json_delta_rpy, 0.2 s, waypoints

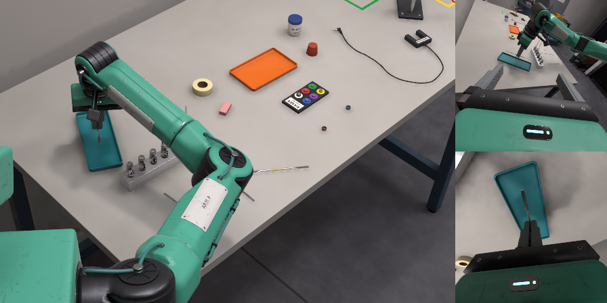R 731 -141 66, 16 9 -98, -12 99 7, 2. L 606 131 226, 26 -93 -27, -93 -31 17, 110. Camera -580 -295 1275, 70 -8 -71, -8 -100 3

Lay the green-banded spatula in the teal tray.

{"right": {"position": {"x": 3.9, "y": 1.5, "z": -10.2}, "rotation": {"roll": -4.3, "pitch": -1.7, "yaw": 5.0}, "grip": 0.00}, "left": {"position": {"x": -0.1, "y": 0.1, "z": 0.0}, "rotation": {"roll": 0.0, "pitch": -0.1, "yaw": 0.0}}}
